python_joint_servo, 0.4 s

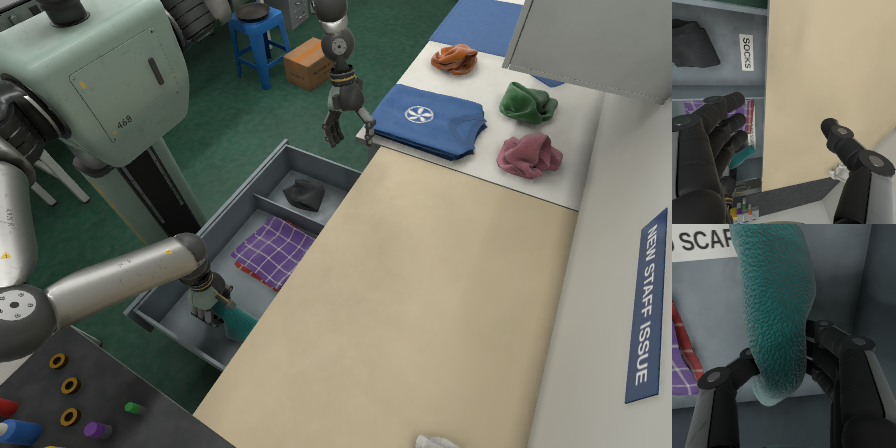R joints 82 38 -126 121 -59 -27 -101, 341 -201 697, 1 -5 -100, 0 -100 5, 23, tips 0 -20 145, 23 20 146, 0 20 147, -23 19 146. L joints 122 70 -121 125 -65 3 -34, 483 295 952, 25 -20 -95, 97 5 25, 80, tips 0 49 145, 23 -48 147, 0 -48 147, -23 -48 147. Torso joints 697. Base. Camera 832 -357 1592, -32 49 -81, 87 49 -4
right.servo_j([1.440, 0.658, -2.204, 2.113, -1.033, -0.466, -1.761])
right.gripper.move(0.023)
right.move_thumb(0.000, -0.020, 0.145)
right.move_index(0.023, 0.020, 0.146)
right.move_middle(0.000, 0.020, 0.147)
right.move_ring(-0.023, 0.019, 0.146)
left.servo_j([2.130, 1.225, -2.113, 2.188, -1.140, 0.048, -0.593])
left.gripper.move(0.080)
left.move_thumb(0.000, 0.049, 0.145)
left.move_index(0.023, -0.048, 0.147)
left.move_middle(0.000, -0.048, 0.147)
left.move_ring(-0.023, -0.048, 0.147)
torso.move(0.697)
base.move(0.000, 0.000, 0.000)

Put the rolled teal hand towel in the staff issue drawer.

right.servo_j([1.397, 0.705, -2.182, 2.092, -1.025, -0.489, -1.828])
right.gripper.move(0.021)
right.move_middle(0.000, 0.019, 0.147)
right.move_ring(-0.023, 0.020, 0.147)
left.servo_j([2.131, 1.225, -2.112, 2.189, -1.141, 0.049, -0.592])
left.move_thumb(0.000, 0.050, 0.145)
